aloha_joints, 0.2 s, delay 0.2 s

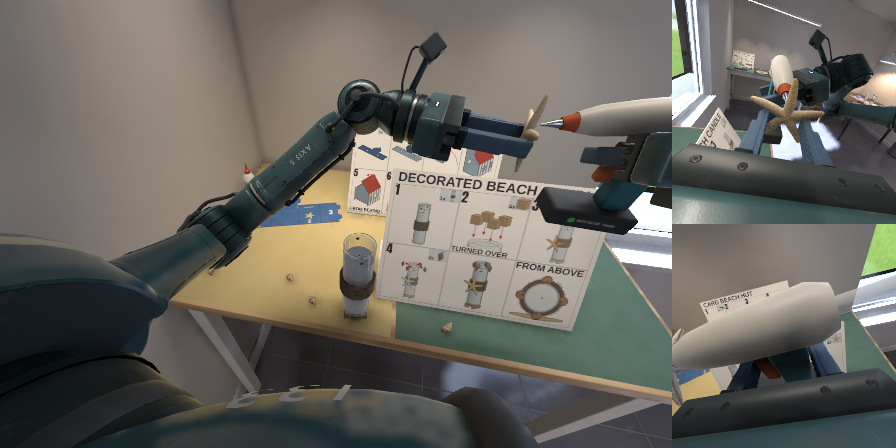R joints 62 43 -40 125 39 -82 -136, 539 -154 393, 87 24 -43, 26 -96 0, 55. L joints 54 23 -35 97 -71 55 -41, 494 -28 411, 6 -100 -4, -100 -6 1, 40. Torso joints 474. Base. Camera 104 36 566, 65 32 -69, 44 -90 0
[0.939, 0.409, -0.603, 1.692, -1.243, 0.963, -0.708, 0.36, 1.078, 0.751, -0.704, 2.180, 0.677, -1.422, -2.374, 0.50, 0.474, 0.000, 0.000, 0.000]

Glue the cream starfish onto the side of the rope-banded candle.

[0.855, 0.487, -0.526, 1.761, -1.208, 0.926, -0.717, 0.31, 1.080, 0.749, -0.705, 2.183, 0.675, -1.427, -2.372, 0.48, 0.474, 0.000, 0.000, 0.000]
